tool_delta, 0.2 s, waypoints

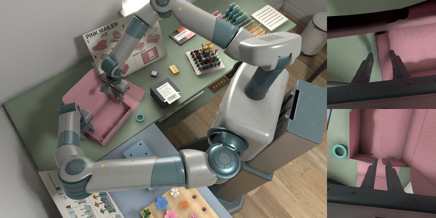R -200 1110 660, -1 100 0, -83 -1 56, 24. L -338 1148 473, 4 100 6, 56 -7 83, 45. Base. Camera 1185, 3 88 47, 100 -3 0

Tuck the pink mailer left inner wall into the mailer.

R498501510501499500503 L501499508507500500475 B500500500
